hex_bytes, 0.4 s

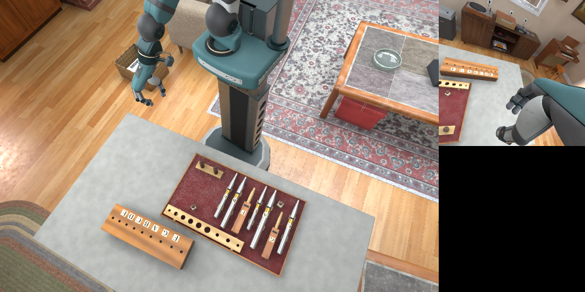R -254 717 550, 25 97 -2, -85 21 -48, 36, tips 15 21 125, 21 71 126, 4 72 125. Base. Camera 1154, -5 89 45, 100 5 0

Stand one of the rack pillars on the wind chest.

B56650B3196C7FA6BBAEE8008187FE8007FE7F98007ED7FA800800800
